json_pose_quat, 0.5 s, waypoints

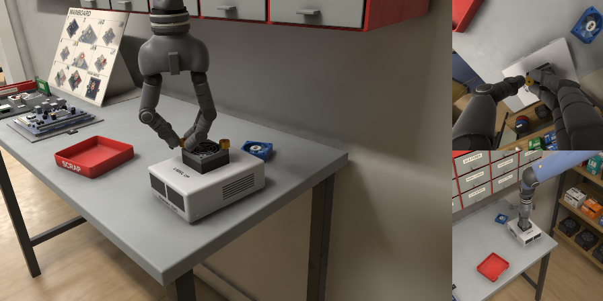R 635 -525 875, 1 1 -100, 50 -87 0, 6, tips 0 -16 176, 15 12 178, -15 12 178. Base. Camera 96 -845 1140, 83 36 -43, 38 -92 -5
{"arm": {"position": [0.635, -0.525, 0.875], "rotation": [0.002, -0.967, -0.257, -0.005], "gripper": 0.006, "thumb": [0.000, -0.016, 0.176], "index": [0.015, 0.012, 0.178], "middle": [-0.015, 0.012, 0.178]}, "base": [0.000, 0.000, 0.000]}

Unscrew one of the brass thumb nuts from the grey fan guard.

{"arm": {"position": [0.636, -0.525, 0.877], "rotation": [0.002, -0.989, -0.145, -0.005], "gripper": 0.020, "thumb": [0.000, -0.023, 0.176], "index": [0.015, 0.022, 0.178], "middle": [-0.015, 0.022, 0.178]}}
